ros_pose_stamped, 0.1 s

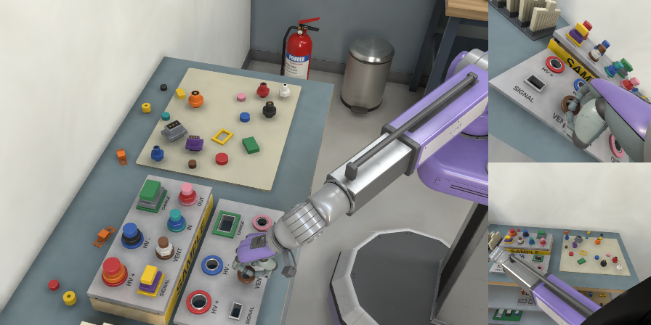R 438 605 45, -8 0 -100, 99 14 -8, 0, tips 17 38 104, 19 55 103, 6 33 76, -8 30 68, -17 31 61. Base. Camera 230 1204 1086, 25 -64 -72, -93 -38 1
pose: {position: {x: 0.4383, y: 0.6047, z: 0.0446}, orientation: {x: -0.654, y: -0.756, z: 0.027, w: 0.033}}
gripper: {position: 0.0000}
thumb: {thumb_x: 0.0175, thumb_y: 0.0383, thumb_z: 0.1039}
index: {index_x: 0.0194, index_y: 0.0547, index_z: 0.1028}
middle: {middle_x: 0.0064, middle_y: 0.0333, middle_z: 0.0764}
ring: {ring_x: -0.0077, ring_y: 0.0297, ring_z: 0.0684}
little: {little_x: -0.0172, little_y: 0.0305, little_z: 0.0612}
base: {forward: 0.0000, left: 0.0000, turn_left: 0.000}

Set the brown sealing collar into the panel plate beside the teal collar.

pose: {position: {x: 0.4392, y: 0.6037, z: 0.0398}, orientation: {x: -0.652, y: -0.755, z: 0.010, w: 0.067}}
gripper: {position: 0.0001}
thumb: {thumb_x: 0.0178, thumb_y: 0.0419, thumb_z: 0.1021}
index: {index_x: 0.0197, index_y: 0.0519, index_z: 0.1015}
middle: {middle_x: 0.0063, middle_y: 0.0333, middle_z: 0.0767}
ring: {ring_x: -0.0079, ring_y: 0.0298, ring_z: 0.0677}
little: {little_x: -0.0165, little_y: 0.0306, little_z: 0.0623}
base: {forward: -0.0001, left: 0.0000, turn_left: 0.000}
